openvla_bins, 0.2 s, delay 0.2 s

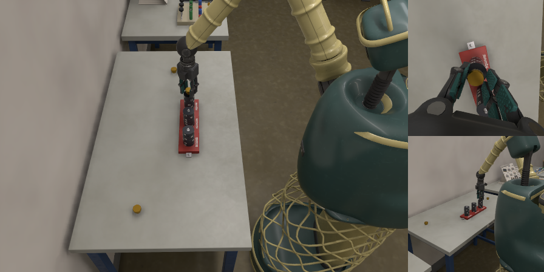R -69 -211 1502, 0 63 77, 86 39 -32, 38. Base. Camera 1153, 1 -64 -77

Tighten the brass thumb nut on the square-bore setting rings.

128 128 128 127 102 97 100 128 128 128
